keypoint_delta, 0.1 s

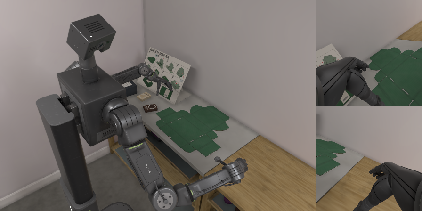R 347 925 767, -8 92 39, 79 -18 58, 81, tips 13 -10 103, 18 89 104, 3 90 105, -11 90 102, -24 88 86. L 41 872 1329, 21 94 -27, -91 8 -41, 81, tips 13 10 103, 18 -89 104, 3 -90 105, -11 -90 102, -24 -88 86. Base. Camera 1053, 0 59 81, 100 0 0

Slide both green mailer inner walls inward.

R493483623482493488466500508t500500500 L499500500501500500501500500 B500500500
